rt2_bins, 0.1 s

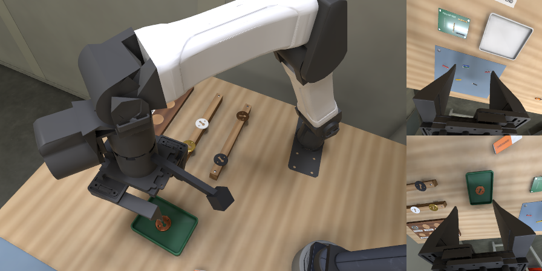R 291 3 115, 1 -1 -100, 3 100 -1, 75. L 398 294 110, -6 -2 -100, -1 100 -2, 75. Camera 192 168 557, 17 -56 -81, -94 -35 5

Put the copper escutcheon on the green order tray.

1 128 128 128 128 128 128 0 128 128 128 128 128 128 0
